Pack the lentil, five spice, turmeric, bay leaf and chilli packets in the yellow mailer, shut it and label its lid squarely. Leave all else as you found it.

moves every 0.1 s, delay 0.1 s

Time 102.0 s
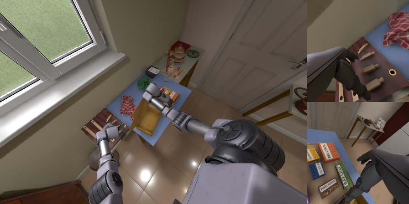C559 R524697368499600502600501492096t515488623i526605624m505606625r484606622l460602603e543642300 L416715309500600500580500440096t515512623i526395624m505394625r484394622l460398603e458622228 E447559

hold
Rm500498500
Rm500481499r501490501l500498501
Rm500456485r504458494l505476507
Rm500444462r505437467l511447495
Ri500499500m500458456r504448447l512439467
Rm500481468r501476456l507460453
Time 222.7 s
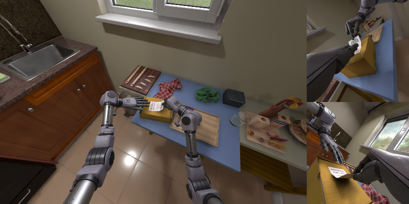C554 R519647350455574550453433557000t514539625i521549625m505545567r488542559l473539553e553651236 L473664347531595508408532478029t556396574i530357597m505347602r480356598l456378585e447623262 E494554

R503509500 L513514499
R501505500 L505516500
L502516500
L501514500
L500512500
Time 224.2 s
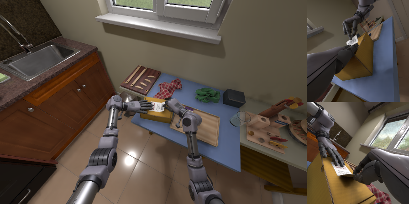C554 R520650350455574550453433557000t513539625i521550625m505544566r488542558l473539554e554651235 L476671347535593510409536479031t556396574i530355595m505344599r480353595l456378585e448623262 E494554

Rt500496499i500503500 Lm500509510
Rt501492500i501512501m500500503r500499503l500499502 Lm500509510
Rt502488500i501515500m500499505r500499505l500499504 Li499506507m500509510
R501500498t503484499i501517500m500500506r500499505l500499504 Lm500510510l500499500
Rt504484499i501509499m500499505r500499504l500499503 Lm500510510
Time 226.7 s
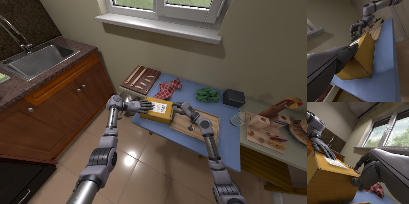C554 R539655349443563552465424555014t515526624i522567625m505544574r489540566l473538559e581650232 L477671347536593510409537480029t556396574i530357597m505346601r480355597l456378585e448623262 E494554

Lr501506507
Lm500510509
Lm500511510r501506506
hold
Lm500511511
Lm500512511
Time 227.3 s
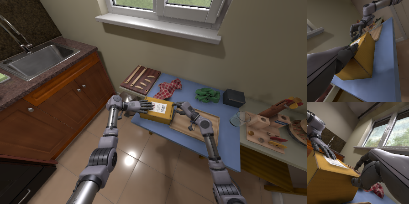C554 R539654350443563552465424555014t515526624i522567625m505544574r489540566l473538559e581650232 L477671348536593510409537480029t556396574i530357597m505347601r480356598l456378585e448623262 E494554

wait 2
R498501495500502500500 L497508499496501505500m500513512
R496501492500504500500 L498507500496503505500i499504504
R494501490500505500500 L500506500497504505500r501505505
R496501491500506500500 L505505499497504505500m500513512
R498500494 L511505496497503505500
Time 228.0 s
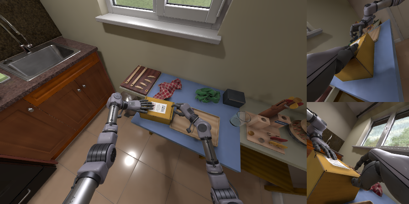C554 R537655347447563556469424557014t515526624i522567625m505544574r489540566l473538559e577652226 L478670349536593508408537485027t556396574i530359599m505349603r480357599l456378585e447617267 E494554

L517507493i500501502m500512511r500503503
L521508491
L523509490m500510509r500501502
Rt503502500 L522508490m500509509r500500501
Rt504502500 L522508490i500499499r500501501
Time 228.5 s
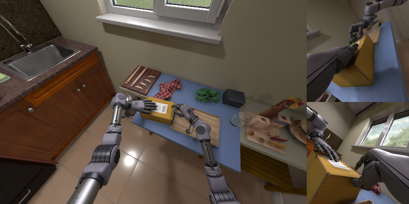C554 R537654346448564557469424557015t512525624i522567625m505544574r489540566l473538559e576652225 L486669347536593507408537485026t556396574i530359600m505350605r480358600l456378585e453621264 E494554

L522508490m500508508r500502502
Rt505502500 L522508490i500498498m500507508r500502502
Rt505503500 L521508490m500507507r500499500
L521508491i500499498m500506506
Rt505503500 L519507491i500498497
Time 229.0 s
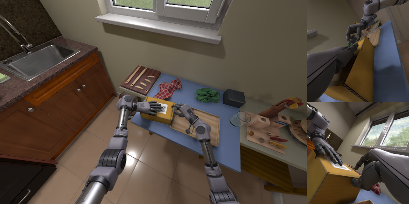C554 R537654346448564557469424557015t513525624i522567625m505544574r489540566l473538559e576652226 L495670344536593507408536485028t556396574i530357598m505348603r480356598l456378585e459624261 E494554

R499500499 L516506492m500506507r500501501
R501497498t506503500 L511500493i500499498r501504503
R504493497 L504493496m500506507r500503503
R509486496 L493483499i500498497r500500499
R513480496t502504500 L481475503m500503503
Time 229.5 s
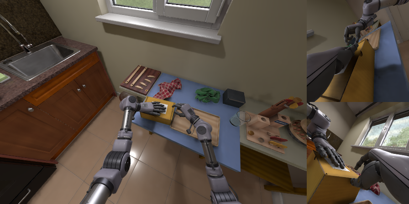C554 R539651345447564556469424557013t519527625i522567625m505544574r489540566l473538559e578652225 L498666342534594505407534485025t556396574i530359600m505352608r480358600l456378585e462625260 E494554

R516475495t498501500 L467471508m500500499r500497497
R518472494t496499500 L457471511m500497497
R519471494t496498500 L453472513m500495495
R518472494 L455473512m500495494
R515477496 L463478509
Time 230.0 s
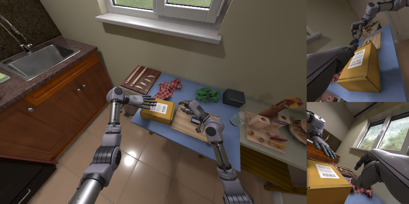C554 R548637342447564556469424557013t515527625i522567625m505544574r489540566l473538559e592647225 L477652347532595505407533485027t556396574i530359599m505348604r480355597l456378585e449619266 E494554

R511483497 L473484506m500498497
R506491498 L486493503500500500500
L495497502m500497496
hold
hold
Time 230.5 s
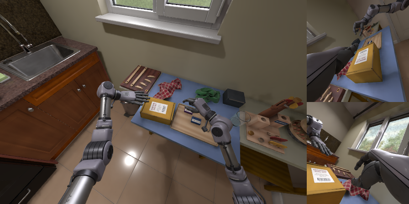C554 R551633341447563556469424557013t515527625i522567625m505544574r489540566l473538559e598645225 L470647349532595505407533485027t556396574i530359599m505349606r480355597l456378585e444615268 E494554

hold
hold
L501501500
L501501500
R501500501
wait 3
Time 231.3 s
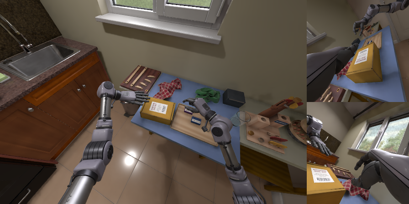C554 R552633342447563556469424557013t515527625i522567625m505544574r489540566l473538559e598645225 L470647349532595505407533485027t556396574i530359599m505349606r480355597l456378585e445615268 E494554

hold
hold
hold
hold
hold
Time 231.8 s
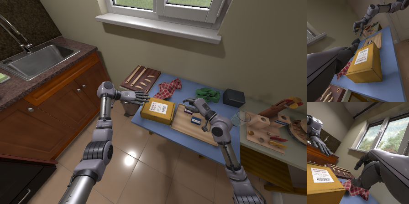C554 R552633342447563556469424557013t515527625i522567625m505544574r489540566l473538559e598645225 L470647349532595505407533485027t556396574i530359599m505349606r480355597l456378585e445615268 E494554

hold
hold
hold
hold
hold
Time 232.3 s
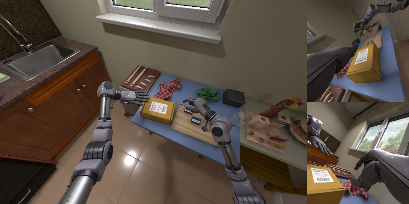C554 R552633342447563556469424557013t515527625i522567625m505544574r489540566l473538559e598645225 L470647349532595505407533485027t556396574i530359599m505349606r480355597l456378585e445615268 E494554

done
